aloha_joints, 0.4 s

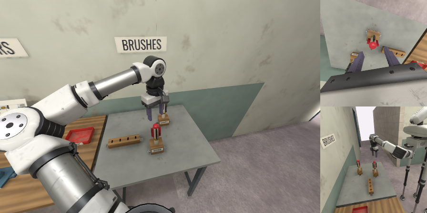R joints -49 111 69 112 63 101 84, 638 -89 299, 0 0 -100, -45 89 0, 58. Torso joints 622. Base. Camera 255 -20 630, 79 -19 -59, -23 -97 0
[-0.850, 1.930, 1.204, 1.947, 1.097, 1.754, 1.462, 0.53, 0.622, 0.000, 0.000, 0.000]

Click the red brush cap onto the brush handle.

[-0.851, 1.948, 1.178, 1.933, 1.071, 1.778, 1.461, 0.53, 0.622, 0.000, 0.000, 0.000]
